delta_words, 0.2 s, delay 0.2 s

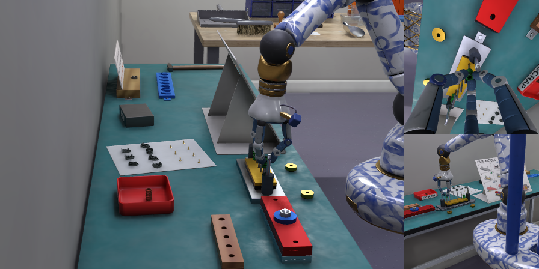R 153 532 1353, -5 100 0, -100 -5 -1, 8, tips 0 -16 147, 8 5 147, -9 5 148. Base. Camera 623, 1 34 94, 100 -2 0

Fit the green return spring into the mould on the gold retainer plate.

R down 18 close 8t500511495i496493497m504493497 B500500500
